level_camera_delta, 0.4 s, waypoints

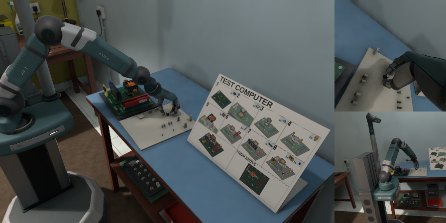R 3 706 957, 1 100 -3, 97 0 24, 24, tips 15 27 125, 21 67 125, 4 66 125. Base. Camera 735, 0 59 81, 100 0 0

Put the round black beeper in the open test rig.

R500500500500500500490t500506499i500496500m500496500 B500500500
